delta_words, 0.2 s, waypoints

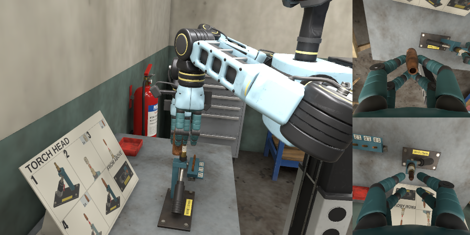R 33 368 830, 0 100 0, 0 0 -100, 22, tips 18 -19 131, 19 19 131, -19 18 131, -19 -19 131. L 42 277 621, -1 100 0, 1 0 100, 16, tips 19 17 130, 19 -15 130, -19 -5 130, -19 5 130. Base. Camera 602, 2 34 94, 100 -7 0

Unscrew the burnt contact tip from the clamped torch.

R right 4 away 11 cw 38i500500500m500499500r500501500 L right 0 tipaway 0 close 15t500473486i502542465m500540463r500460463 B500500500
